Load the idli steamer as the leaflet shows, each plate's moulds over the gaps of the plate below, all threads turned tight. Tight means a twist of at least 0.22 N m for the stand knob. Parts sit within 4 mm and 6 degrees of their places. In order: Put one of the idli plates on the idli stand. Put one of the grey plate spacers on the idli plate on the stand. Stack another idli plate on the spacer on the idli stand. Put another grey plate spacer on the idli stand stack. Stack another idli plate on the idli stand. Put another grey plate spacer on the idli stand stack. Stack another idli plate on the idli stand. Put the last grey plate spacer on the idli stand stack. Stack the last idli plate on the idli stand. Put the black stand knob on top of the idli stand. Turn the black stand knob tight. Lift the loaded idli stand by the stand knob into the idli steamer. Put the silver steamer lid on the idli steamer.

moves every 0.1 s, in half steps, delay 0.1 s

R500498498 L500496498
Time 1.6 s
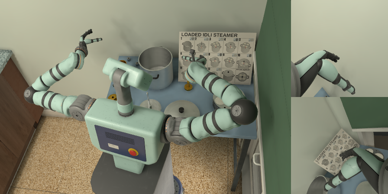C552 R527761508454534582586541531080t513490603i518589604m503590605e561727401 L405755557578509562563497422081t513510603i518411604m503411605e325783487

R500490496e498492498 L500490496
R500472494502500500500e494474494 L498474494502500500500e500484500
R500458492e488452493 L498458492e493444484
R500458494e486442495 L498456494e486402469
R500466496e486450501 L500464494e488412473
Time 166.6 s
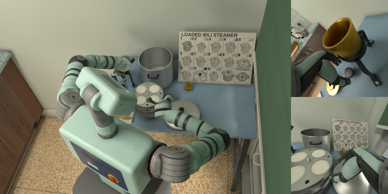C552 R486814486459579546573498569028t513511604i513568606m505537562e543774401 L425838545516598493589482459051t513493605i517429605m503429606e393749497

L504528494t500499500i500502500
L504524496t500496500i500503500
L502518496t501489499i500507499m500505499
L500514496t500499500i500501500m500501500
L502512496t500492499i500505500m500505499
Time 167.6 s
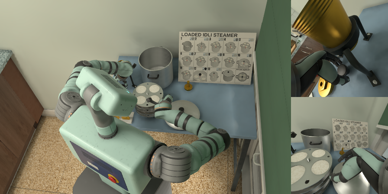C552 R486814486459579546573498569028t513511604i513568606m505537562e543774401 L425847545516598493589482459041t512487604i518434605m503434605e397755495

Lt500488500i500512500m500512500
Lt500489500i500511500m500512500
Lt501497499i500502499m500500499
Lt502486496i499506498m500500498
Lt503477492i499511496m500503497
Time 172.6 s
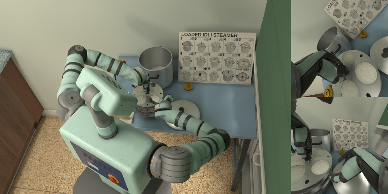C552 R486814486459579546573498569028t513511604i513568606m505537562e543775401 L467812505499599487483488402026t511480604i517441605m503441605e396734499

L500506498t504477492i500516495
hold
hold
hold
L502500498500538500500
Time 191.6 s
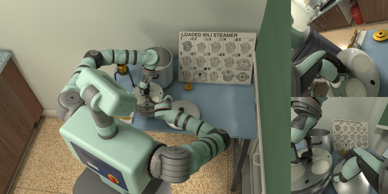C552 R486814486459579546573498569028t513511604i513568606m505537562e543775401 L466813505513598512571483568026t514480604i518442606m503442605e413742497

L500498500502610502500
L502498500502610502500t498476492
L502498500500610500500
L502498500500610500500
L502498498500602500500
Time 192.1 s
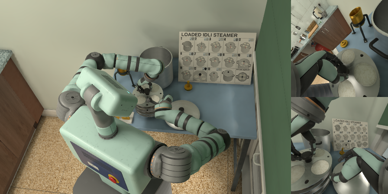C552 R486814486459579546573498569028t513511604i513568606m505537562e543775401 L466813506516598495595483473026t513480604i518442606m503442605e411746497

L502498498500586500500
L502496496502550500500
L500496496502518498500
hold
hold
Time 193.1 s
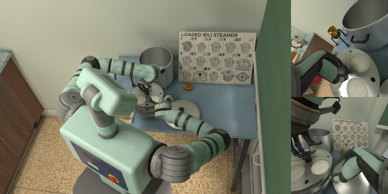C552 R486814486459579546573498569028t513511604i513568606m505537562e543775401 L466813505514598489576483437030t513482605i518440606m503440605e406750497

Lt500502500i500498500m500498500
Lt500506500i500494500m500494500
Lt500507500i499493500m500493500
Li499495500m500495500
Lt500502500
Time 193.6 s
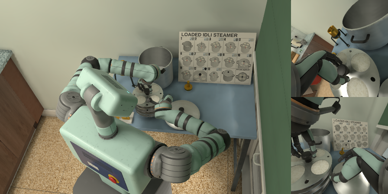C552 R486814486459579546573498569028t513511604i513568606m505537562e543775401 L466813505514598489576482437044t513489605i518433606m503433605e406750497

L500498498500490500500
L500498496500456500500
L500496494500420500500
L500496494500402500500
L500496496500394500500
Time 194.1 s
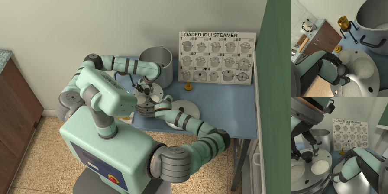C552 R486814486459579546573498569028t513511604i513568606m505537562e543775401 L466814505517598497597482483044t513489605i518432606m503432605e412745497

L500496496500392500500
L500496494500392500500
L500496494500392500500
L500496496500392500500
L500498496500392498500
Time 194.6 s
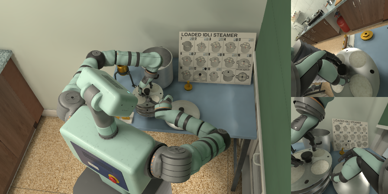C552 R486814486459579546573498569028t513511604i513568606m505537562e543775401 L467813505511598514563483576044t513489605i518432606m503432605e413742497

L502498496500392498500e464496506
L502498498500392500500
L502496498500392500500
L502496498500392498500
L500498498500392498500e440484502
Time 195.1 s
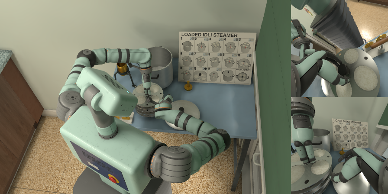C552 R486814486459579546573498569028t513511604i513568606m505537562e543775401 L467813505493598516466482592044t513489605i518432606m503432605e400741499

L500498500500392498500
L502496500502394498500
L502496498502394500500
L500496498500392500500e482448499
L500496498500398498500
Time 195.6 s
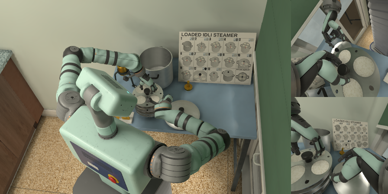C552 R486814486459579546573498569028t513511604i513568606m505537562e543775401 L466814505482598503403481518044t513489605i518432606m503432605e390731499

L502496498500404498500
L502498498500400500500e496508500
L500498500500394500500
L498496502502390498500
L500494500502390498500
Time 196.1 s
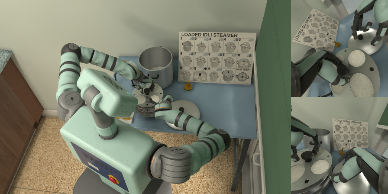C552 R486814486459579546573498569028t513511604i513568606m505537562e543775401 L466814505488598486431482430044t513489605i518432606m503432605e390730499

L500496498502390500500
L500496498502390500500
L498496498502396502500
L498496498500406502500t500498500i500502500m500502500
L500496498500438502500t500492500i500507500m500507500
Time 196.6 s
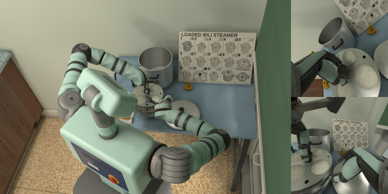C552 R486814486459579546573498569028t513511604i513568606m505537562e543775401 L467813505504598483521482404044t513489605i518432606m503433605e404732499

L498496496500476502500t500488500i500512500m500512500
L498496496t500488500i500513500m500512500
Lm500511500
L500498496500500500500t500493498i500505498m500501499
Lt501483495i499510496m501503497
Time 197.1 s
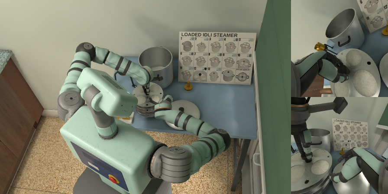C552 R486814486459579546573498569028t513511604i513568606m505537562e543775401 L466813506506598484531483407028t513482605i518441606m503442607e406731499

Lt502475491i499515494m501506496
L500498496500502500500
L500498498500532500500t502476492i499518495m500510497
L500498498500570500500e460506500
L500498498500594500500
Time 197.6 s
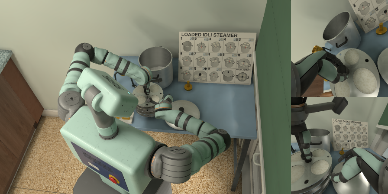C552 R486814486459579546573498569028t513511604i513568606m505537562e543775401 L467813505501598483506483402026t514480604i517441605m503442605e402732499

L502498498500606500500
L502498496498610500500
L500498496498610500500e458488497
L500498496500608500500t500475492
L500498496500606500500
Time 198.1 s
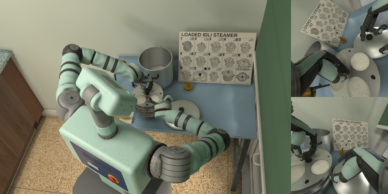C552 R486814486459579546573498569028t513511604i513568606m505537562e543775401 L467813505485598490419482444026t515480605i517442605m502442605e389730499

L500498496498604500500
L500498496498602500500t498475492m501508498
L498498498500602500500
L498498498500606500500
L498498498498608500500
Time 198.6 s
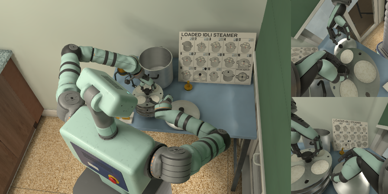C552 R486814485459579546573498569028t513511604i513568606m505537562e543775401 L467813505483598507409482536026t514480605i517441606m503442605e390733499

L500498498498610500500
L500498498498610500500
L500498498500610502500
L500498498500610502500e564510496
L500498498500610502500
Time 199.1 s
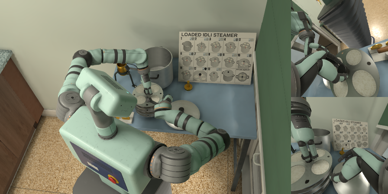C552 R486814486459579546573498569028t513511604i513568606m505537562e543775401 L466813505498599517485483597026t513480605i517441606m503442606e403741499

L500498500502610500500
L500498500502610500500
L500498500502610502500e546500493
L500498500502610502500
L502498500502610502500
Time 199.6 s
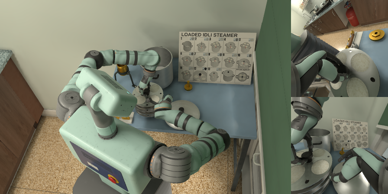C552 R486814486459579546573498569028t513511604i513568606m505537562e543775401 L466813505514598511577482562026t513480605i517441606m503442606e414742497

L502498500500610500500
L502498500500610500500
L502498498502610500500t498476492m501509497
L502498498502606500500
L502498498500598500500
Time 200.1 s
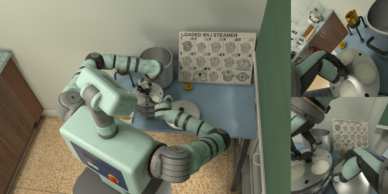C552 R486814486459579546573498569028t513511604i513568606m505537562e543775401 L466814506516599494592483466026t512480605i517441606m503442606e411747497

L502498498500574500500
L500498496502534500500
hold
L500498496500502498500
hold
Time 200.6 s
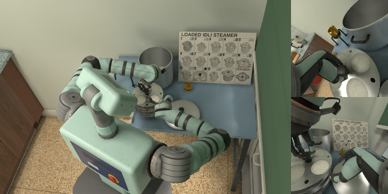C552 R486814486459579546573498569028t513511604i513568606m505537562e543775401 L466814506513599489576483437026t511480604i517442606m503442606e407750497

hold
Lt500487497i500509498m501505498
Lt500499500i500500501m500501500
Lt500501500i500499500m500499500
Lt500501500i500499500m500498500
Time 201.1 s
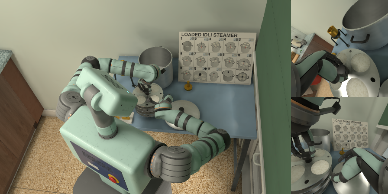C552 R486814486459579546573498569028t513511604i513568606m505537562e543775401 L466814506514598489576483437029t512482605i518440606m503441606e406750497

Lt499502500i499498500m500498500
Lt499502500i499498500m500497500
Lt500507500i500492499m500492500
Li500491499m500493500
Li501495499m501496499
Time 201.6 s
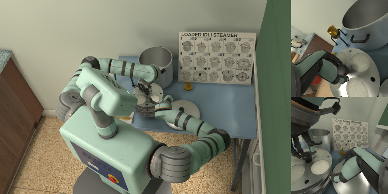C552 R486814486459579546573498569028t513511604i513568606m505537562e543775401 L466814505514598489576482437043t512488605i517432605m503433606e406750496

Lt501501500i501500500
R504500496504498506500t500505500i500495499 L500496496500478500500i500502500
R510504495511494513500 L500496496500438500500i500501500
R516508493517492519500t500505500i500495500 L500496496500410500500
R518512493519492521500t500504500i500496500e515528449 L502496494500398500500
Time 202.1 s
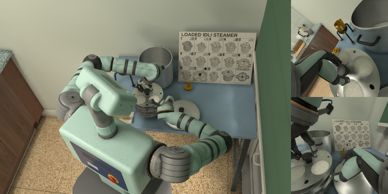C552 R487815485450571550570499571022t513515604i513563605m505537562e546776396 L466814505517598495594482472044t512489605i518432605m504432605e411746497

R518512493519492521500t500504500i500496500e509534445 L500496494500392500500
R516510493519492521500t500504500i500496500e505532448 L500496494500392500500
R514510493519492521500t500501500i499500500e497534450 L500496494500392500500
R514510495517492521500t500507499i500493499m500500499e491534452 L500498496500390500500
R504510500513494515500t500501500i500499500m499500500 L500498498500390500500
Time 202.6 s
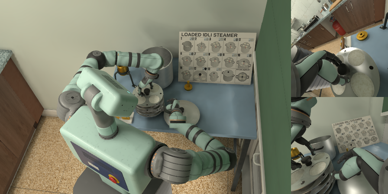C552 R492818484434550556565500576014t513520604i513558605m505537562e546785382 L467814505512598513571482568044t512489605i518432605m504432605e414742497

R487510511t500506499i501494499m500500499 L500496498500392498500
R475510518502498502500t500499501i500502501m500500501 L500498498500392498500
R471506520 L500498498500392498500e454494507
R475502518 L500496498500392498500
R481498513t500499500 L502496498500392498500
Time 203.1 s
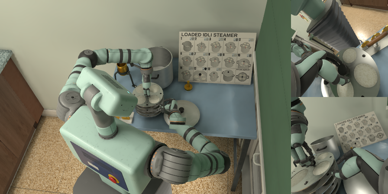C552 R486821489431547556563500578013t513521605i513558606m505537562e540789385 L467814505495598517476482596044t512489605i518432605m504432605e402741499

R488496507 L502498498500392500500
L502498498500392500500e448474499
L500498498502392498500
L500496500502390498500
L500496500500394498500
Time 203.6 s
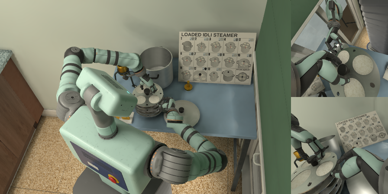C552 R485821490431547556563500578013t513521605i513558606m505537563e539789386 L467814505482598505405482527044t512489605i518432605m504432605e390733499

L502496498500400498500
L500496498500402500500
L500496498500400500500
L500496500502396498500
L500496500502392498500
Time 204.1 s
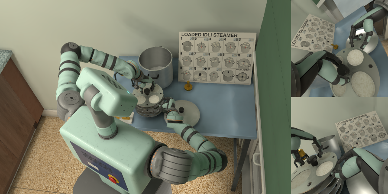C552 R485821490431547556563500578013t513521605i513558606m505537563e539789386 L466814505486598488424482438044t512489605i518432605m504432605e390729499

L500496500502390498500e542512503
L500496498500390500500
L498496498500390500500e564498502
L498498498500398502500
L498498498500412502500t500497499i500503500m500503500
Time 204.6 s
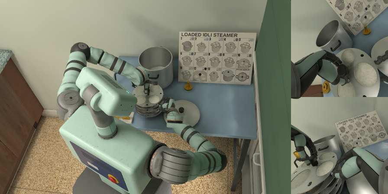C552 R485821490431547556563500578013t513521605i513558606m505537563e539789386 L467814505503598482512482402044t512489605i518432605m504432605e403730499

L498496496502448502500t500491499i500509500m500508500
Lt500488500i500512500m500512500
Lt500489500i500512500m500511500
Lt500495500i500502500m500506500
Lt501489497i499508498m500502499
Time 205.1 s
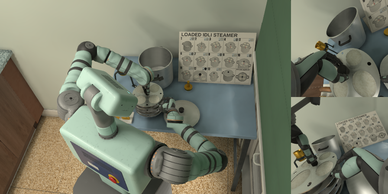C552 R485821490431547556563500578013t513521605i513558606m505537563e539789386 L466814506506599484534483408028t513482605i518441606m504441606e408729499

Lt502477492i499515495m500505497
Lt503469488i499520493m500509496
Lt503471488
Lt503469488i499523492m500512496
hold
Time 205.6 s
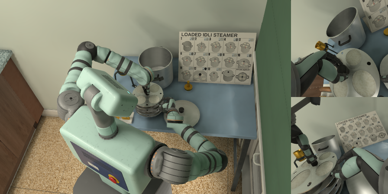C552 R485821490431547556563500578013t513521605i513558606m505537563e539789386 L467814505506599484534483408026t513479604i518441605m503441605e408729499

hold
hold
R496496500 L500500498498538500500
R492496502 L502500498498578500500
L500502498500596500500
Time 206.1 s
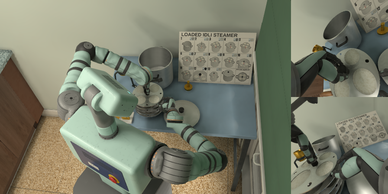C552 R484821490431547556563500578013t513521605i513558606m505537563e539789386 L467814505503598483515483403025t513480604i518442605m503442605e406730499

L500502498500604500500e442502499
Ri500500499 L502502496498606500500
L502502496498606500500
L500502496498606500500
L500502496500608500500
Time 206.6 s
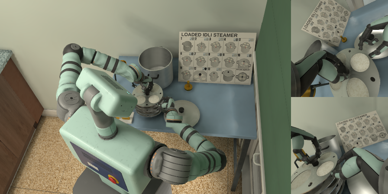C552 R484821491431547556563500578013t513521604i513558605m505537563e538789387 L467814505486598489422482441025t513480605i518442605m502442605e390730499

L500502496500602500500
L500502498500596500500
L500502498500596500500e500532500
Ri500499501 L500502496498602500500t500468487m501509497
L498504496498606500500
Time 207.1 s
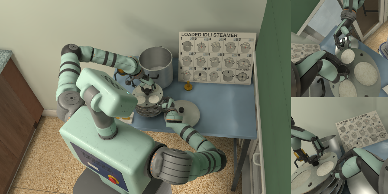C552 R484821491432547556563500578014t513521604i513558605m505537563e538789387 L467814505483598505406482529025t515480605i518442605m503443605e390733499

L500504496500606500500
Ri500499500 L500504496500608500500
L498504498500608502500
L500504498500602502500
L500504498500594502500e556510497
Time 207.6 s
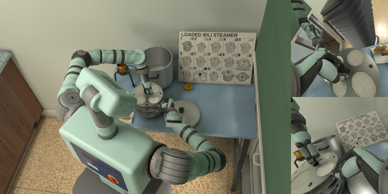C552 R484821491432547556563500578014t513521604i512558606m505537563e538789387 L466814505495598517473482595025t515481605i518442605m503443605e401742498

L500502498500564500500
L502502498500528500500
Ri501500499 Lt498468487m501509497
hold
hold
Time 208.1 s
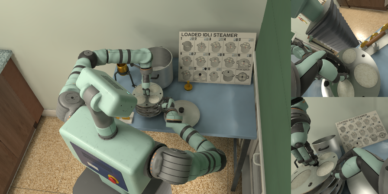C552 R484821491432547556563500578014t513521604i512558605m505537563e538789387 L466814505501599517501483599025t515481605i518442605m503443605e405742498

hold
L502504498500534502500t497468487
L500504498500570502500
L500504500500580500500
Ri501500501 L502504500500576500500
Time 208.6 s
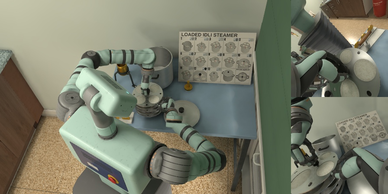C552 R484821491431547556563500578014t513520605i512558605m505537563e538789387 L466814505507599515539483591025t515480605i518442605m503443605e411743498

Ri501500501 L502502498502548500500t496468487m501509497
hold
hold
L502504498500530500500e516498497
L502504498500552500500
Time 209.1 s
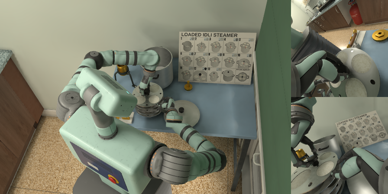C552 R484821491432547556563500577014t513521605i512558605m505537563e538789387 L466814505511598513563483576025t515480605i518442605m503443605e413743497

L502504498500538500500
hold
Lt495468487
L504504496502502500500
hold
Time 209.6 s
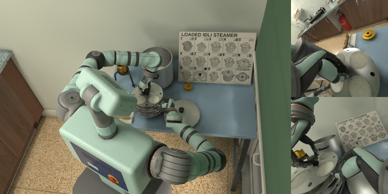C552 R484821491432547556563500577014t513521605i512558605m505537563e538789387 L466814505513598511574483564025t514480605i518442605m503443605e414743497

Ri502500500
L504504496500504500500
L502504498500522500500
L502504498500540500500
L502504496500546500500
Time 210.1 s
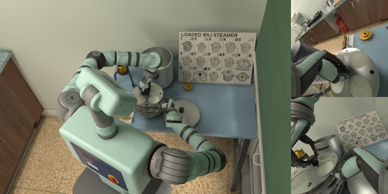C552 R484821491432547556563500577013t513521605i513557605m505537563e538789387 L466814505514599509583483553025t514480605i518442605m503443605e415743497

Ri501501500 L502504496500544500500
L502504496500528500500t494468486
hold
hold
Ri501502501 Lt498476492i499517495m501507498
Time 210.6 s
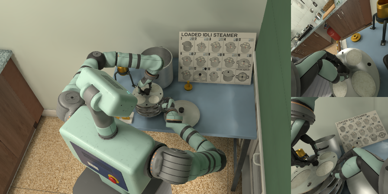C552 R484821491432547556563500577013t513521605i513557605m505537563e538789387 L466814505516599506592483536025t514480604i518442605m503443605e415743497

Lt498491498i500506499m501503499
Ri500502501 Lt500501500i500499500m500499500
Lt499501500i500499500m500499500
L502502498t498502500i500499500m500498500
Ri501501500 Lt499502500i500499500m500497500
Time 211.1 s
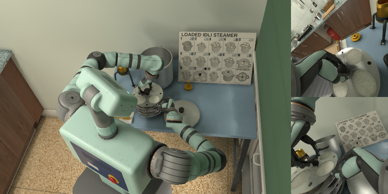C552 R484821491432547556563500577014t513521605i512559606m505537563e538789387 L466815505516599506592483535031t515483605i519439606m503441605e415744497

Lt499506500i500496500m500494500
Lt499509500i499490499m500488500
R498496498i501500499 Lm500491500
Lt499504500i499495500m500496500
Li500499500
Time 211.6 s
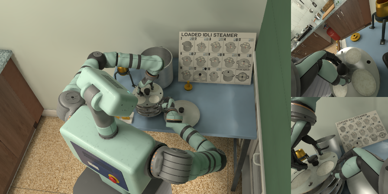C552 R484821491431547556563500578014t513521604i513559605m505537563e538789387 L467815505516599506592483535049t513491605i518429605m503430605e415744497

Ri501499500 Li500501500
hold
Ri501498500
hold
hold
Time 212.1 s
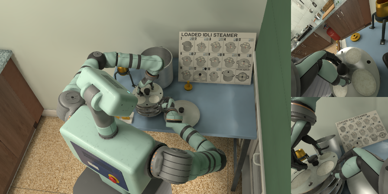C552 R484821491431547556563500578014t513521604i513559605m505537563e538789387 L467815505516599506592483535049t513492605i518430605m503430605e415744497

Ri501497500 L498494498502502500500
L496492500t500498500i500503500m500503500
L496492500t500492500i500509500m500508500
Lt500488500i500512500m500512500
Lt500489500i500512500m500512500
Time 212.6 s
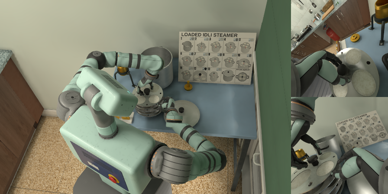C552 R484821491431547556563500578014t513521604i513559605m505537563e538789387 L466814506516598506593483534035t513485605i518438605m503438605e415743497

Ri500497500 Lt500489500i500512500m500512500
Lt500496500i500501500m500501500
Lt501488497i500507498m501503498
Lt502476491i499515494m501507496
Lt503469487i499521492m501511495
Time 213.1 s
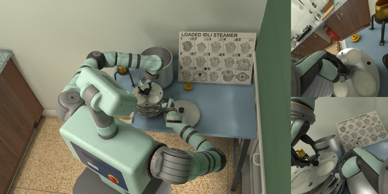C552 R484821491431547556563500578014t513521604i512558606m505537563e538789387 L466814506516599506593483534027t513480605i518441606m503441605e415743497

hold
Ri501497499 Lt503469488i499523493m501513496
hold
Li498522492
Ri501498500 L500498498500504498500
